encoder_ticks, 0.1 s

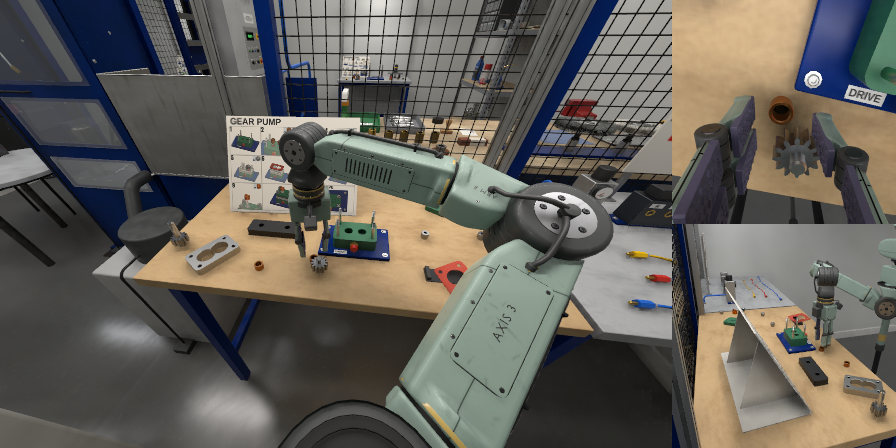R joints 41 111 -75 113 115 -95 59, 619 143 906, 0 0 -100, 29 -96 0, 42. Torso joints 555. Base. Camera 240 16 1296, 76 14 -63, 18 -98 0
2519,3308,1190,3337,3356,972,2718,42,555,0,0,2048

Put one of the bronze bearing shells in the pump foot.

2519,3306,1188,3340,3353,975,2718,42,555,0,0,2048
